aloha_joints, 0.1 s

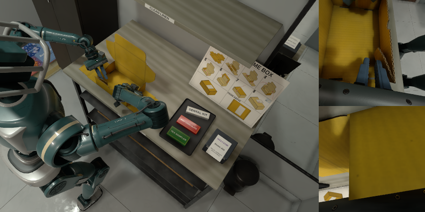R joints 99 31 -127 114 -146 60 -73, 514 -125 30, 67 2 -74, -4 100 -1, 3. L joints 70 44 -82 99 -75 60 -54, 443 68 50, -9 -61 -78, -99 16 -1, 14. Torso joints 394. Base. Camera -31 -596 1095, 45 27 -85, 64 -76 9
[1.218, 0.760, -1.436, 1.720, -1.317, 1.048, -0.945, 0.12, 1.728, 0.541, -2.223, 1.990, -2.547, 1.051, -1.274, 0.02, 0.394, 0.000, 0.000, 0.000]

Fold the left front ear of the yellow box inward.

[1.219, 0.745, -1.445, 1.751, -1.334, 1.046, -0.921, 0.12, 1.719, 0.540, -2.227, 1.988, -2.559, 1.050, -1.267, 0.00, 0.394, 0.000, 0.000, 0.000]
